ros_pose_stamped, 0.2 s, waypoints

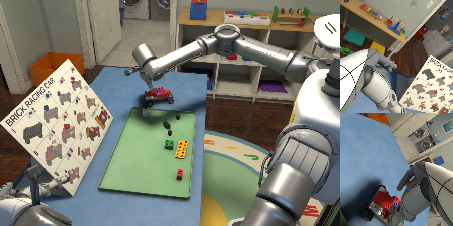R 750 -132 843, -18 -23 -96, 75 -67 2, 24, tips 15 23 122, 17 79 124, 7 47 80, -11 43 71. L 537 579 995, 47 -79 -40, -77 -59 26, 104, tips 9 10 133, 25 -112 135, 6 -113 135, -11 -113 131. Camera 88 778 1459, 43 -71 -56, -85 -53 2
right_pose: {position: {x: 0.7500, y: -0.1325, z: 0.8426}, orientation: {x: 0.903, y: 0.403, z: -0.129, w: 0.071}}
right_gripper: {position: 0.0237}
right_thumb: {thumb_x: 0.0152, thumb_y: 0.0230, thumb_z: 0.1217}
right_index: {index_x: 0.0168, index_y: 0.0788, index_z: 0.1236}
right_middle: {middle_x: 0.0066, middle_y: 0.0471, middle_z: 0.0803}
right_ring: {ring_x: -0.0107, ring_y: 0.0434, ring_z: 0.0711}
left_pose: {position: {x: 0.5366, y: 0.5788, z: 0.9952}, orientation: {x: 0.778, y: -0.307, z: 0.433, w: 0.337}}
left_gripper: {position: 0.1037}
left_thumb: {thumb_x: 0.0088, thumb_y: 0.0099, thumb_z: 0.1331}
left_index: {index_x: 0.0249, index_y: -0.1125, index_z: 0.1348}
left_middle: {middle_x: 0.0065, middle_y: -0.1126, middle_z: 0.1353}
left_ring: {ring_x: -0.0114, ring_y: -0.1132, ring_z: 0.1313}

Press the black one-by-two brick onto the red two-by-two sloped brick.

right_pose: {position: {x: 0.7505, y: -0.1320, z: 0.8427}, orientation: {x: 0.904, y: 0.400, z: -0.129, w: 0.077}}
right_gripper: {position: 0.0264}
right_thumb: {thumb_x: 0.0142, thumb_y: 0.0195, thumb_z: 0.1257}
right_index: {index_x: 0.0163, index_y: 0.0833, index_z: 0.1281}
right_middle: {middle_x: 0.0066, middle_y: 0.0472, middle_z: 0.0805}
right_ring: {ring_x: -0.0106, ring_y: 0.0436, ring_z: 0.0708}
left_pose: {position: {x: 0.5368, y: 0.5789, z: 0.9949}, orientation: {x: 0.778, y: -0.307, z: 0.433, w: 0.336}}
